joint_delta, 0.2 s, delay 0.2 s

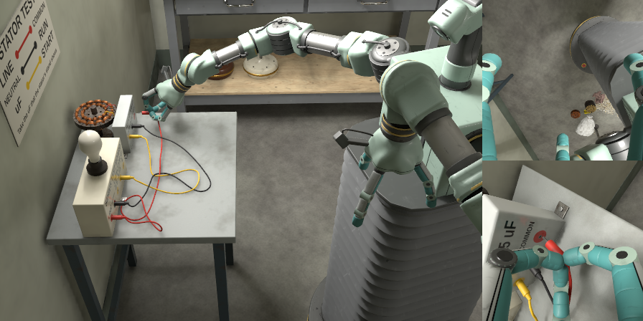R joints 67 64 -81 64 73 -41 -134, 635 -619 54, 64 -23 -73, -68 26 -68, 2, tips 0 -7 130, 10 4 133, -9 3 133. L joints 130 49 -80 118 -101 143 -67, 307 228 426, 0 0 -100, 0 -100 0, 142, tips 0 82 147, 71 -41 147, -71 -41 147. Torso joints 351. Base. Camera 737 810 1160, -20 -70 -69, -96 29 -2

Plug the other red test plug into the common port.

R488494502494474535491498t500502499i492498494m509497494 B500500500
